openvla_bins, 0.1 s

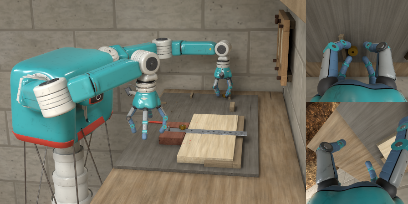R -16 85 1470, 4 96 29, 100 -1 -9, 70, tips 0 -42 123, 96 0 108, 0 42 123, -96 0 109. L 330 -43 2241, 3 96 29, -84 18 -52, 42, tips 0 28 123, 28 0 123, 0 -28 123, -28 0 123. Base. Camera 645, -3 -96 -29

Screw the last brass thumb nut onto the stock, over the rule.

128 128 128 128 128 128 142 128 128 128 128 128 128 128 128 128 128 128 128 128 129 128 128 128 128 84 128 128 128 128 128 128 128 128 128 128 128 128 128 128 128
